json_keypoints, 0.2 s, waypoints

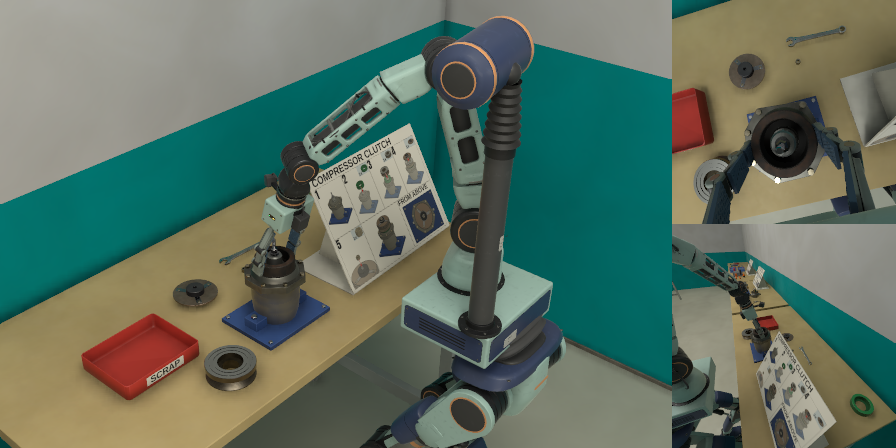R 383 260 164, 29 0 -96, 0 -100 0, 91. Base. Camera -790 1428 1259, 55 -65 -52, -76 -65 1
{"arm": {"points": [348.9, 260.3, 278.8, 383.5, 315.9, 163.8, 383.0, 204.5, 163.8]}, "base": [0.0, 0.0, 0.000]}

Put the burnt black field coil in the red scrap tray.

{"arm": {"points": [349.5, 259.6, 293.8, 384.1, 309.4, 178.8, 383.7, 209.5, 178.8]}, "base": [-0.1, -0.2, 0.000]}
